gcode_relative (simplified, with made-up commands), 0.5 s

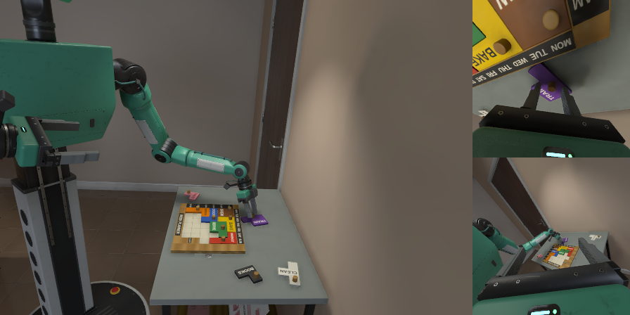R 411 -87 519, 11 98 -18, 94 -16 -30, 110. L 453 607 35, 37 4 -93, -12 99 -1, 42. Base. Camera 1020 -366 727, -54 77 -36, 80 60 7

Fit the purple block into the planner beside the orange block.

T2 G91 G1 X1.6 Y0.2 Z-4.2 A0.0 B0.0 C0.0 S2.2
